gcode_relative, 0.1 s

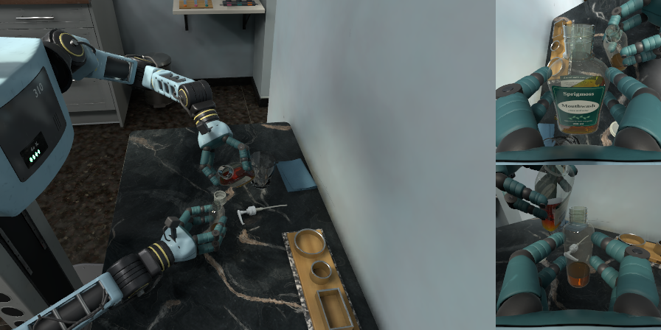R 457 -26 104, 71 71 -5, 71 -71 0, 30, tips 19 -23 131, 19 24 131, -19 23 131, -19 -23 131. L 494 69 169, 45 -68 -58, -86 -17 -47, 66, tips 19 41 131, 19 -41 131, -19 -41 131, -19 41 131. Base. Camera 520 -533 717, 1 76 -65, 100 1 3

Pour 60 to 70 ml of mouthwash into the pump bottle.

T1 G91 G1 X0.0 Y0.0 Z0.0 A0.0 B0.0 C0.0 S15.3
T2 G91 G1 X-0.3 Y-2.8 Z-1.1 A4.3 B-1.5 C-1.0 S51.2
T2 M100 (index) 1.0 -0.5 -0.9
T2 M100 (middle) 1.0 -0.5 -0.9
T2 M100 (ring) 1.0 -0.3 0.0
